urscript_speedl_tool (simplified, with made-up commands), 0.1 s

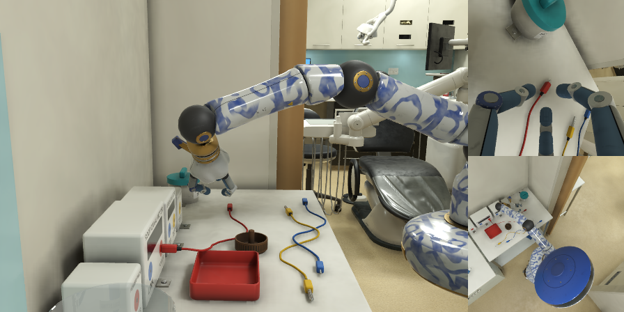R -41 292 1062, 11 68 72, 91 -36 20, 33, tips 0 -24 147, 21 12 146, -21 12 147. Base. Camera 1269, 0 20 98, 100 0 0

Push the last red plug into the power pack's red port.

speedl(in_tool([-0.032, 0.032, 0.036, 0.16, 0.09, -0.18]), a=5)
rq_move(197)
set_thumb([0.000, 0.000, 0.000])
set_index([0.000, 0.000, 0.000])
set_middle([0.000, 0.000, 0.000])
set_base([0.000, 0.000, 0.00])
